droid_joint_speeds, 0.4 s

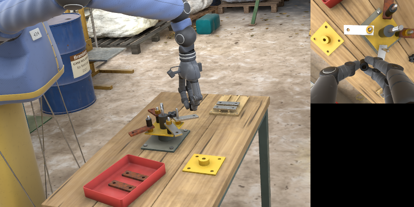R joints 111 36 -123 99 -67 14 32, 799 -241 158, 0 1 -100, -49 87 1, 7, tips 0 -15 175, 15 15 177, -15 14 177. Torso joints 731. Base. Camera 975 -1810 816, -18 91 -37, 98 15 -12

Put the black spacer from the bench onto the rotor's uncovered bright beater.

[0.02, 0.04, 0.10, 0.37, 0.01, -0.04, 0.34, 1.00, 0.000, 0.000, 0.000, 0.000, 0.000, 0.000, 0.000, 0.000, 0.000, 0.000, 0.000, 0.000, 0.000]
